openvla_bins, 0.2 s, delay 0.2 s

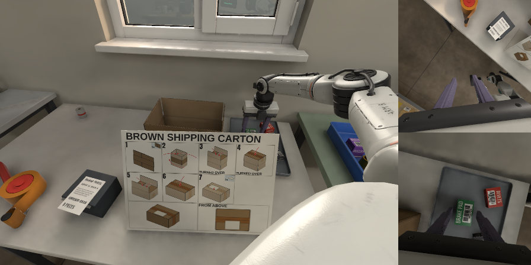R 244 -3 843, 1 64 77, 100 4 -5, 72. L -416 187 153, 0 76 65, 78 -41 48, 49. Base. Head -38 40. Camera 578, 0 -76 -65

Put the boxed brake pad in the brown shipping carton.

128 131 130 128 128 128 144 128 128 128 128 128 128 97 128 128 128 128 128
